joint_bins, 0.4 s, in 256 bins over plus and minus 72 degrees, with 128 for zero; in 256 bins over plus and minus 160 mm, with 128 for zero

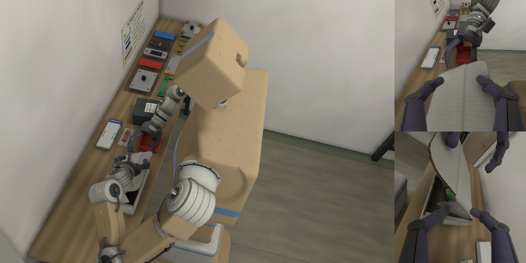R joints 20 54 -67 120 -15 -16 89, 297 -100 114, 35 75 -56, 85 0 53, 40, tips 0 -29 146, 0 27 146. L joints 32 27 -54 120 -58 -25 147, 278 -21 183, 8 -79 -61, -99 -11 0, 63, tips 0 40 146, 0 -40 146. Torso joints 644. Base. Camera 18 675 1242, 4 -65 -76, -97 -21 13

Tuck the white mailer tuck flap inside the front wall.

137 132 128 119 119 145 119 53 128 133 128 128 123 128 119 129 126 127 135 125 117 132 128 129 128 128 128 128 128 128 128 128
